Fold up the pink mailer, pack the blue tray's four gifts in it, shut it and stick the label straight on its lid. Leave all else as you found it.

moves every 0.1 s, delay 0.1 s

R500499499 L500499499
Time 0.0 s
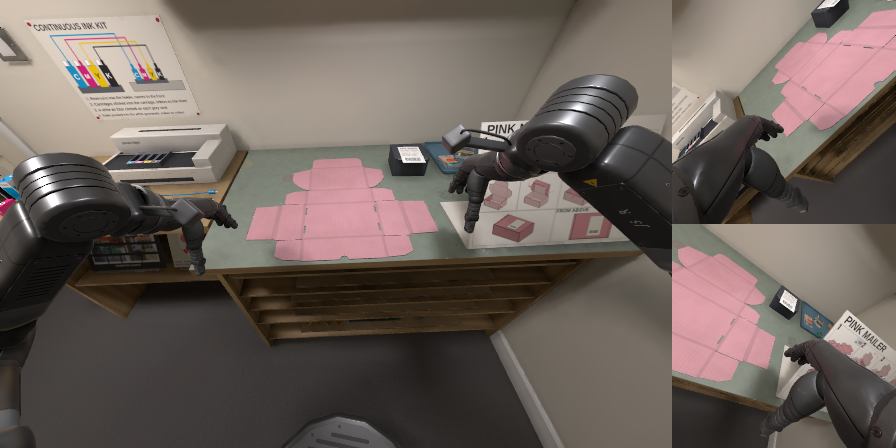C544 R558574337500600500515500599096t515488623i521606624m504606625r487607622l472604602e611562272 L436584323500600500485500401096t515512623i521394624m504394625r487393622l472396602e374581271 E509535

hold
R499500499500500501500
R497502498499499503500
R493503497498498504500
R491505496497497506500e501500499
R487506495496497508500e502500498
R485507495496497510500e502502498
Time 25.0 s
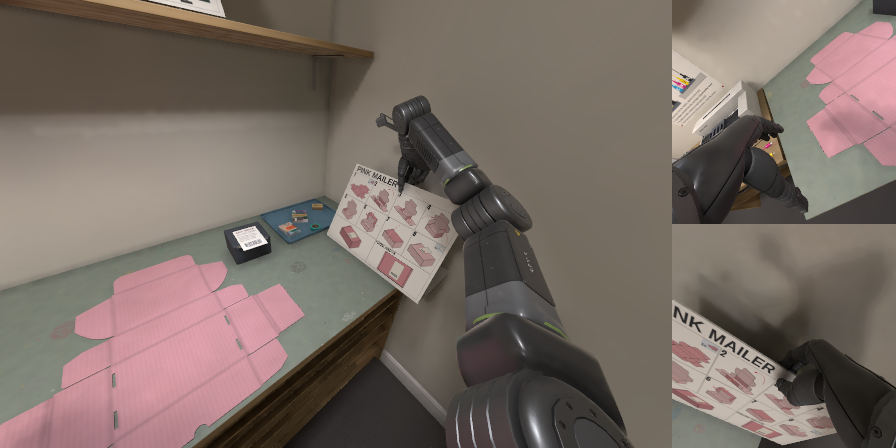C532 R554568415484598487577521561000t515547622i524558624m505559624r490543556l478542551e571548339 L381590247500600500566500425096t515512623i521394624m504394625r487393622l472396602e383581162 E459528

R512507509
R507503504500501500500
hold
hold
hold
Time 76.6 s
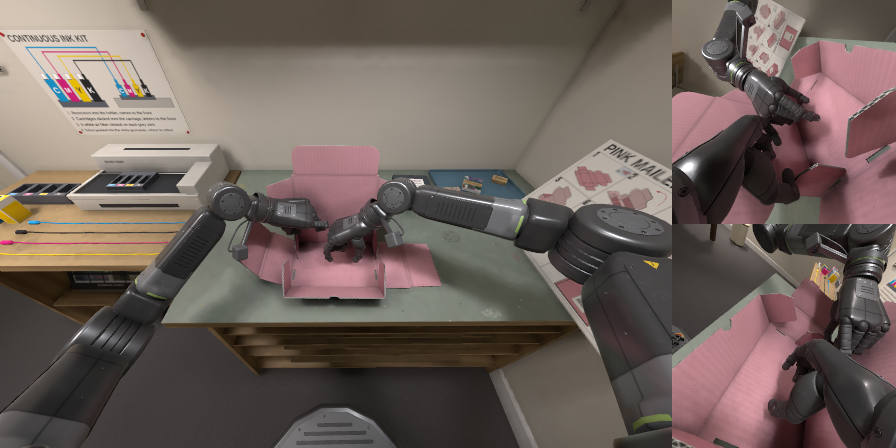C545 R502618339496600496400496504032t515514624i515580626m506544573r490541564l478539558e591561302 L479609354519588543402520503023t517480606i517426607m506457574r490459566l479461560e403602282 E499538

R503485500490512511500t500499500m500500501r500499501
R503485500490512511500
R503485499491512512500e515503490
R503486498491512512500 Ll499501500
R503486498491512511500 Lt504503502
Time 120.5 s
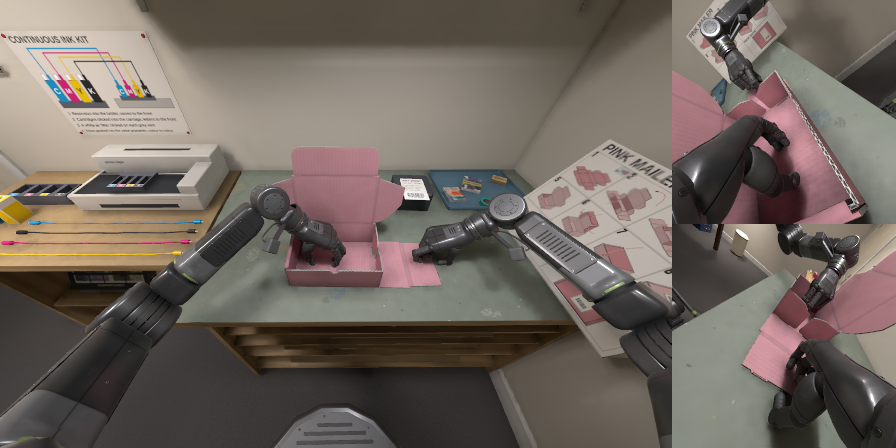C544 R560628342486599500401486502023t517520606i516574608m506544575r490540566l479539560e616584273 L489623340501600501400501501042t516482624i522425626m505425625r491462558l479462554e412597291 E499538

R489504500t500500501
R489503501
R492501501t500499501
R493499500t499500501
R493497500
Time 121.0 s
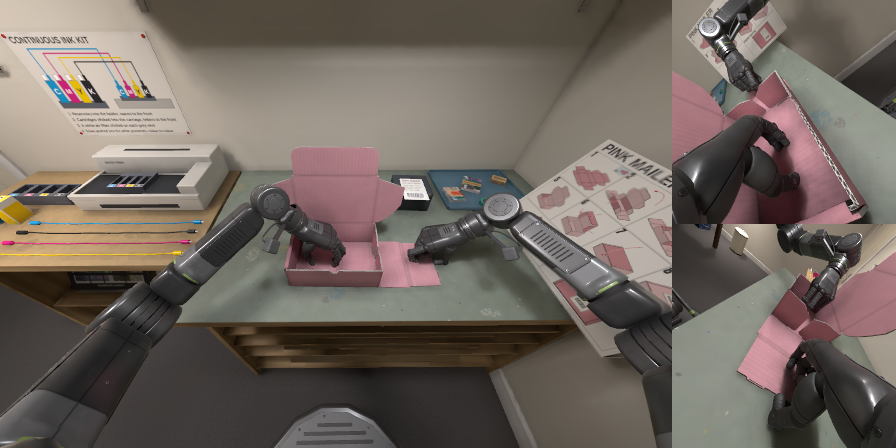C544 R557628342487599500401487502025t517519606i516574608m506544575r490540566l479539560e614585274 L489623340501600501400501501042t516482624i522425626m505425625r491462558l479462554e412597292 E499538

R494495500t499502500
R494492500t499503499
R494489500t499504498
R493487500t499505498
R493486501t500506497
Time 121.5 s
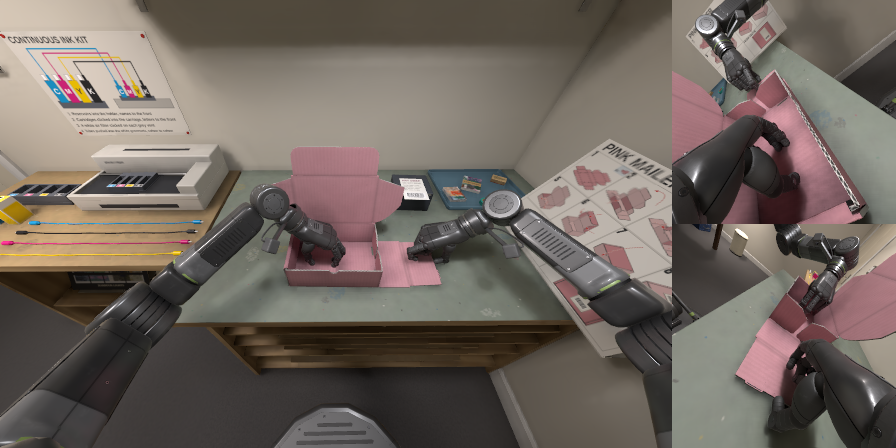C544 R556625342487599500401487502028t516516608i516574608m506544575r490540566l479539560e614584274 L488623340501600501400501501042t516482624i522425626m505425625r491462558l479462554e411597291 E499538

R492487501500499501500t500507497
R491487500500499503500t500508496
R490486500500500507500t500508496e501498499
R488486500500500512500e501501497
R487487500500499516500t500507497e500506496
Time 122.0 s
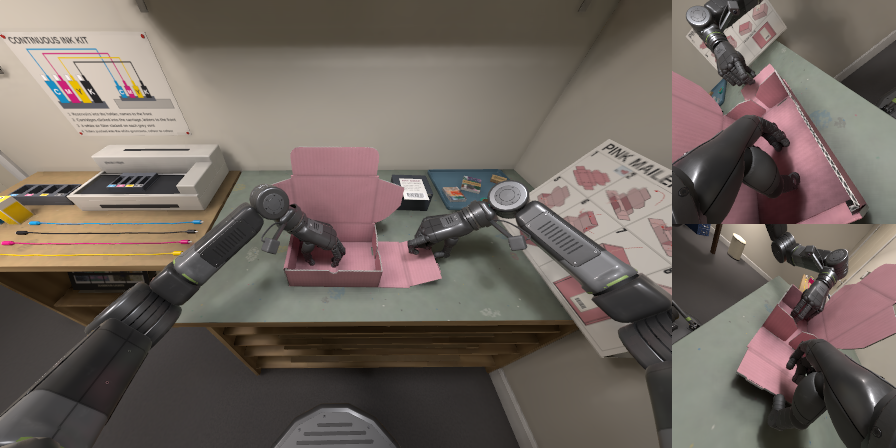C544 R555618342483598500402483502025t517519606i516574608m506544575r490540566l479539560e615582275 L488623340501600501400501501042t516482624i522425626m505425625r491462558l479462554e411597291 E499538

R486490500500499517500
R485492501500500515500t500503500
R485494501500500512500t500500501
R487497500499499508500t500498502
R488501500t499498502
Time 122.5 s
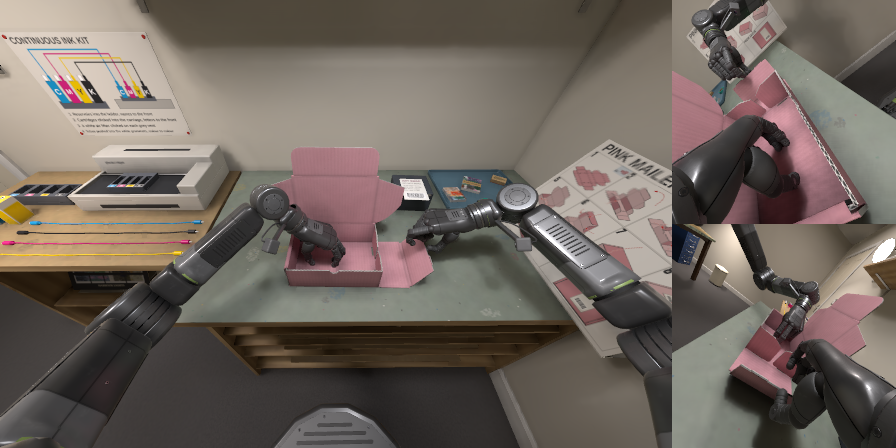C544 R549611342459591501409459502019t517525603i516574608m506544575r490540566l479539560e615585273 L488623340501600501400501501042t516482624i522425626m505425625r491462558l479462554e411597291 E499538

R490507501499500499500t499497503
R492513501500500494500t499496504
R492509501500500491500t499493504
R491502501499500490500t499491505
R490497501498499490500t499489506
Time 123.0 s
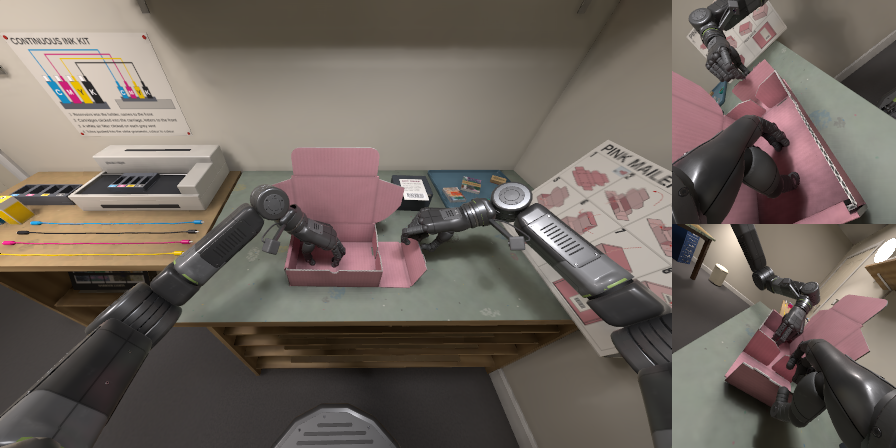C544 R546611343462593502407462502016t517527603i516574608m506544575r490540566l479539560e614585275 L489623341501600501400501501042t516482624i522425626m505425625r491462558l479462554e412597292 E499538

R489495501499499491500t500490505
R487492501499500492500
R484488501499500492500
R479484501500500492500t499500500
R476481501500500491500t500504498
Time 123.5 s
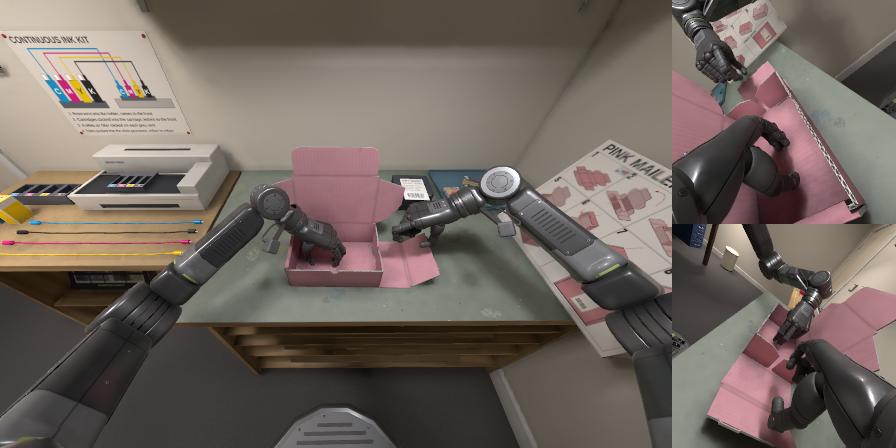C544 R541607342478598500402478502029t517515609i516574608m506544575r490540566l479539560e612581280 L489623340501600501400501501042t516482624i522425626m505425625r491462558l479462554e412597291 E499538

R473483501500500489500t500505497e485484522
R470486501500500487500
R469490501500500486500
R469493501500500485500
R470496501500500486500
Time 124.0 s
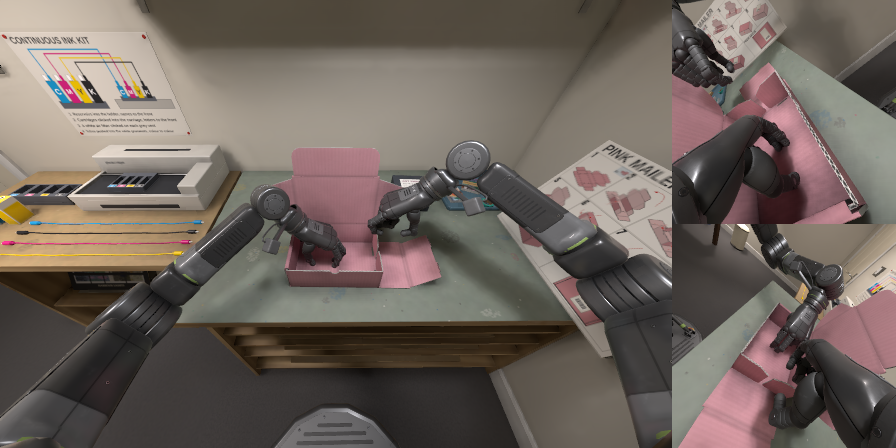C544 R528600342499600500400499502024t516520606i516574608m506544575r490540566l479539560e603574292 L489623340501600501400501501042t516482624i522425626m505425625r491462558l479462554e412597291 E499538

R470498501500500488500
R473500501500500490500
R480501501500500492500
R503499500500500499500
R528498499500500506500
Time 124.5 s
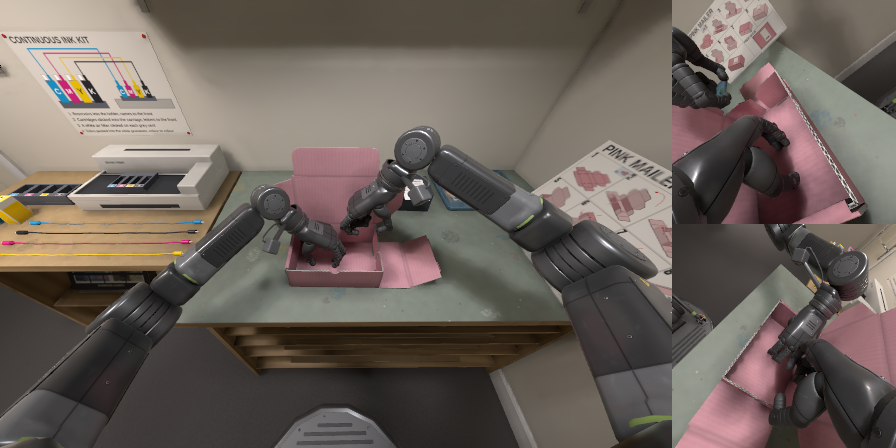C544 R516599343519598500402519502024t516520606i516574608m506544575r490540566l479539560e589568302 L489623340501600501400501501042t516482624i522425626m505425625r491462558l479462554e412597291 E499538

R544501499500500510500e538507475
R546505500500500512500e539509471
R542510500500500512500
R538512500500500512500
R541501499500500512500
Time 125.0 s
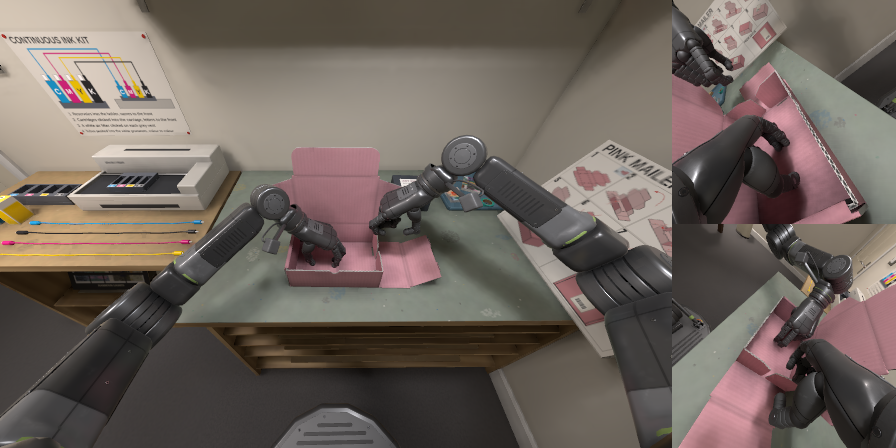C544 R534600342503600500400503502024t516520606i516574608m506544575r490540566l479539560e605572290 L489623340501600501400501501042t516482624i522425626m505425625r491462558l479462554e412597291 E499538

R547488499500500511500
R551491497500500511500
R553503496499500511500
R553511495499500511500e519501472
R551511495500500510500
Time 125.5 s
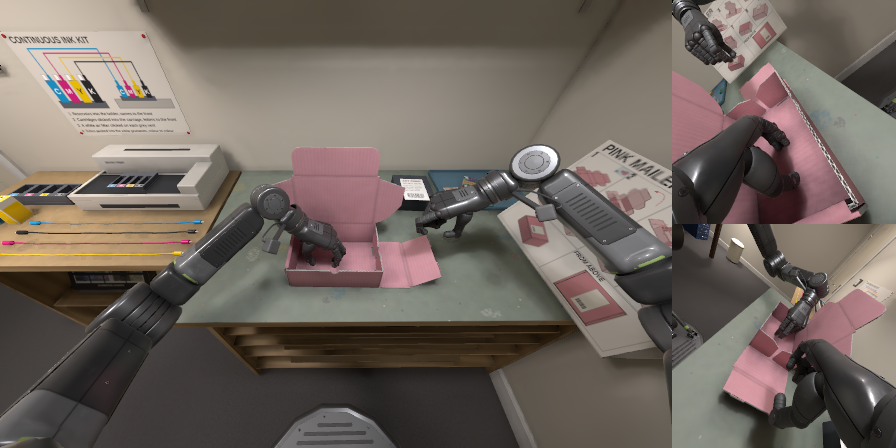C544 R558600341482598500402482502024t516520606i516574608m506544575r490540566l479539560e618575276 L489623340501600501400501501042t516482624i522425626m505425625r491462558l479462554e412597291 E499538

R533507497500500506500
R512503499
R500501501
hold
hold
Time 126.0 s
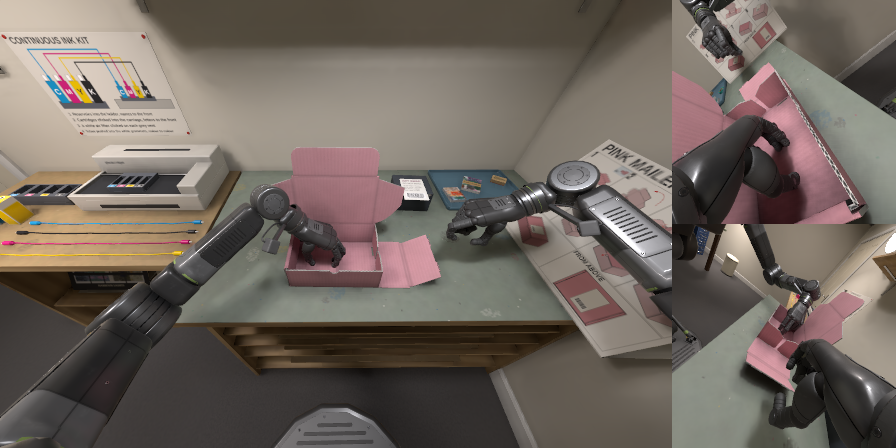C544 R572603339472596500404472502024t516520606i516574608m506544575r490540566l479539560e622575269 L489623340501600501400501501042t516482624i522425626m505425625r491462558l479462554e412597291 E499538

R499500500500500500500
R497500501
R482505503500500498500
R466512506500500495500
R462521507499500495500
R470528506500500496500
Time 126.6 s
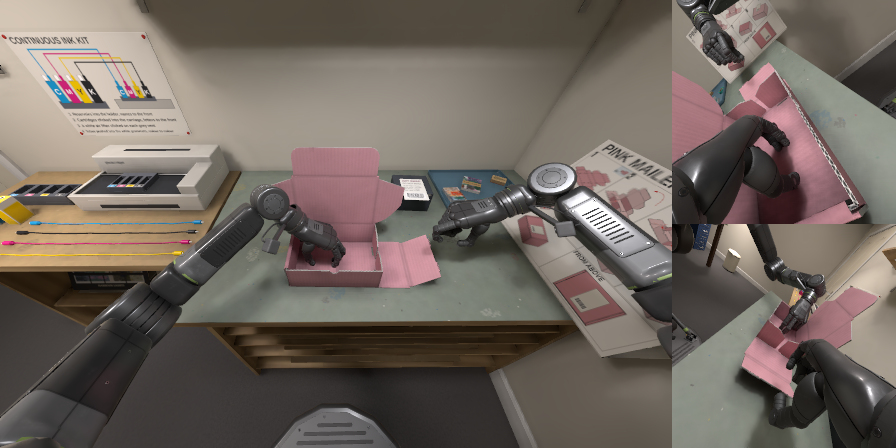C544 R563606341477597500403477502024t516520606i516574608m506544575r490540566l479539560e620576271 L489623340501600501400501501042t516482624i522425626m505425625r491462558l479462554e412597291 E499538

R483538503
R493541501e496512499
R491526500
R482505501
R478488501500500503500
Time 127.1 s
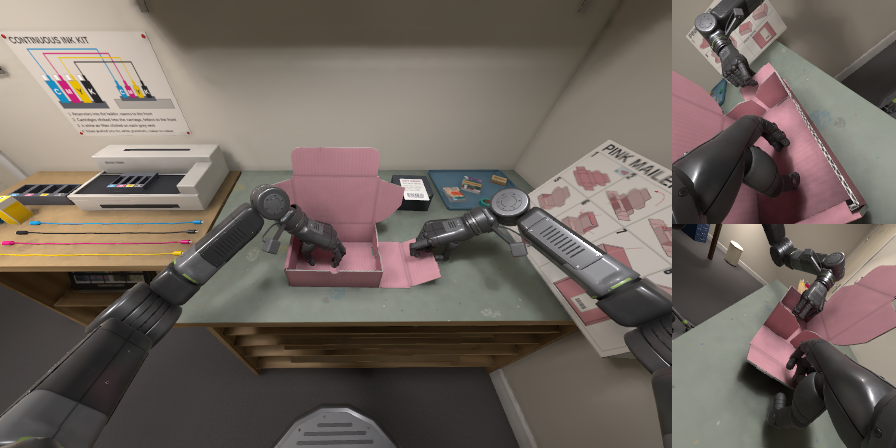C544 R555622342479598500402479502024t516520606i516574608m506544575r490540566l479539560e616582274 L489623340501600501400501501042t516482624i522425626m505425625r491462558l479462554e412597291 E499538

R479479501500500506500
R482475501500500508500t501500500
R482475501500500508500
R485480501500500502500
R488486501500500495500
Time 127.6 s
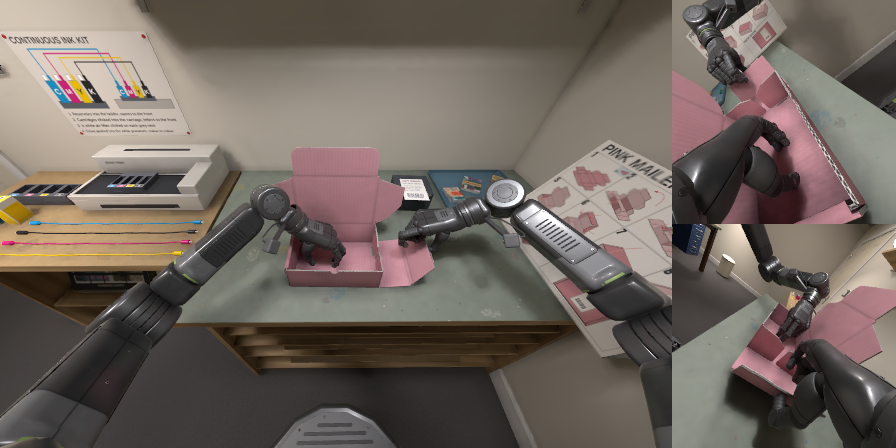C544 R545612342469595500405469502024t517519606i516574608m506544575r490540566l479539560e614583276 L489623340501600501400501501042t516482624i522425626m505425625r491462558l479462554e412597291 E499538

R488487500500500492500t500501500
R485485501500500492500
R480483501500500491500t499501500
R477482501500500490500
R473484501499500489500
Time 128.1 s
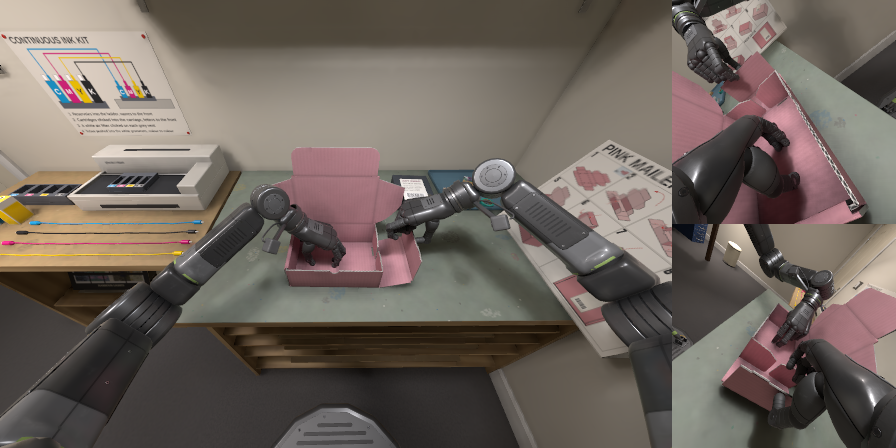C544 R538604342483599500402483502024t517519607i516574608m506544575r490540566l479539560e611579282 L489623340501600501400501501042t516482624i522425626m505425625r491462558l479462554e412597291 E499538

R470486501499500487500e481483525
R469490501500500486500t499502499
R469492501500500485500
R469496501500500486500
R469498501500500488500t500501499
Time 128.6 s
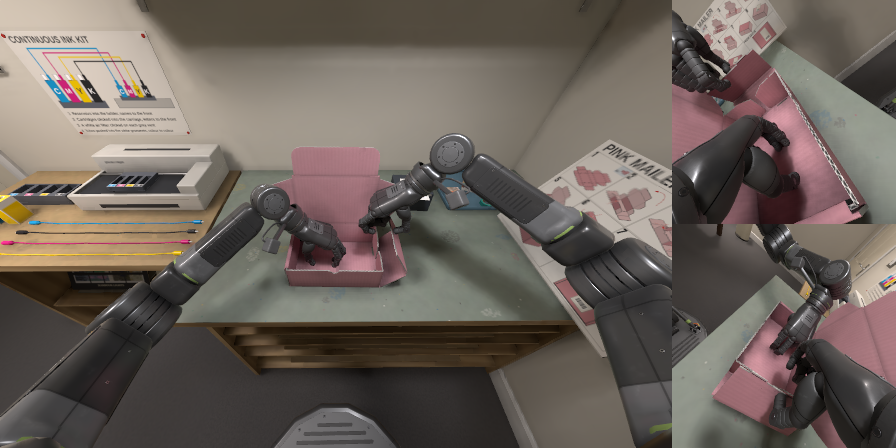C544 R524599342507600499400507502024t516520606i516574608m506544575r490540566l479539560e600571294 L489623340501600501400501501042t516482624i522425626m505425625r491462558l479462554e412597291 E499538

R472500501500500490500
R480501501500500492500
R504500500500500499500t501501500
R528498499500500506500
R543501499500500510500
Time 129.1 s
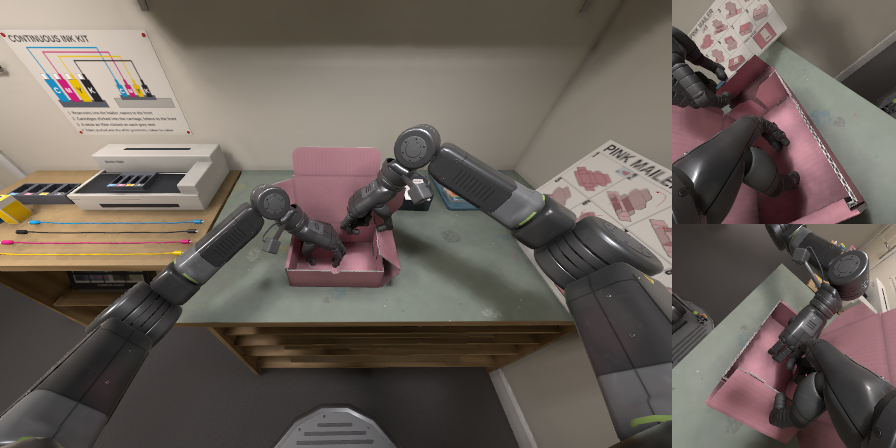C544 R519598342518598499402518502023t516521606i516574608m506544575r490540566l479539560e591567301 L489623340502600501400502501041t516481624i522424626m505425625r491462558l479462554e413597291 E499538

R546505500500500512500e538510471
R542510500500500512500t500500501e535510470
R539511500500500512500
R541501499500500512500
R546489499500500511500
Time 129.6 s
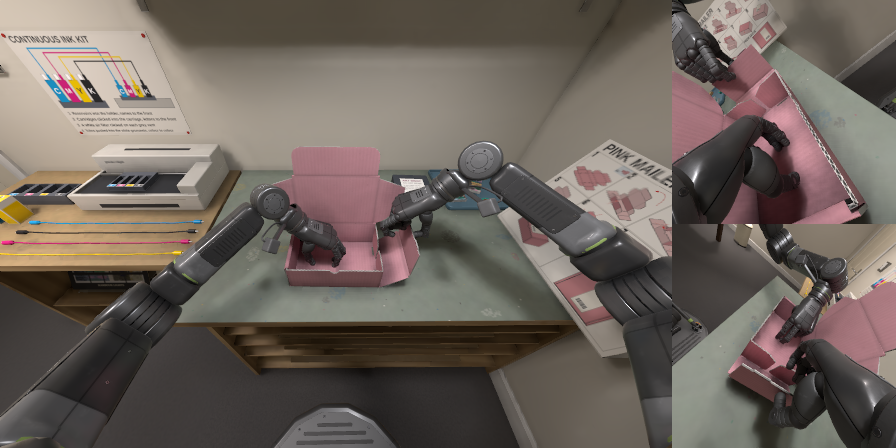C544 R539602342497600500400497502023t517520607i516574608m506544575r490540566l479539560e608572287 L489623340501600501400501501042t516482624i522425626m505425625r491462558l479462554e412597291 E499538

R551491497500500511500t500499500
R553503495500500511500
R553510495500500511500
R550511496500500510500e514501477
R533508497500500506500e509498486
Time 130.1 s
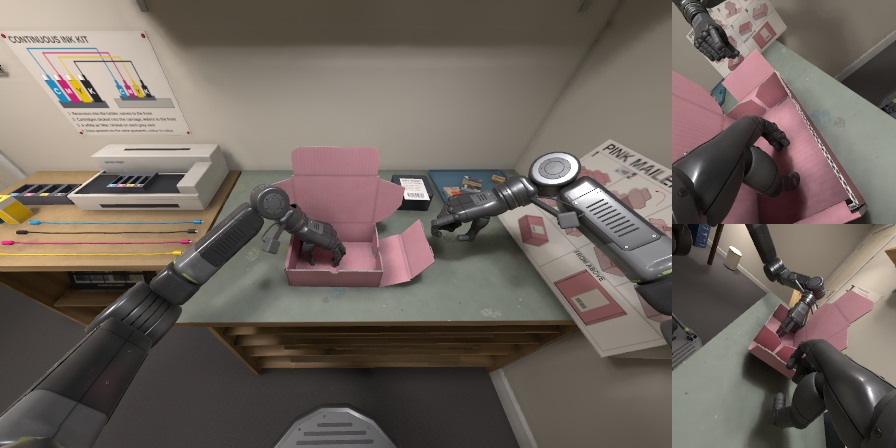C544 R566601340476597501403476502024t517520607i516574608m506544575r490540566l479539560e620574272 L489623340501600501400501501042t516482624i522425626m505425625r491462558l479462554e412597291 E499538

R513503499
R500500500499500500500
hold
hold
Rt503512502i504494503m500497503r500498494l500499495
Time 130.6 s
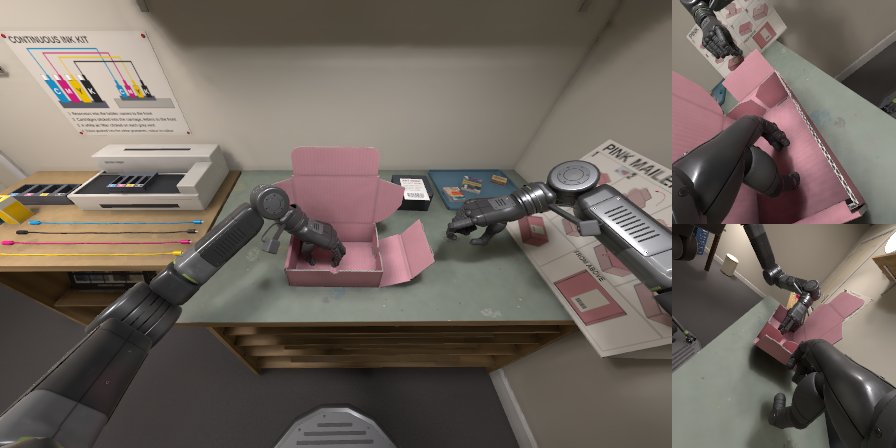C544 R572603339472596500404472502024t517520607i516574608m506544575r490540566l479539560e622574269 L489623340501600501400501501042t516482624i522425626m505425625r491462558l479462554e412597291 E499538

R499500501t503522500m499502508
Rt502521500i503494503m499503509r500498494l500499495
Rt501520499i501496503m499504509r500499497
Rm500505509
Rt499507501i500500503m500505509
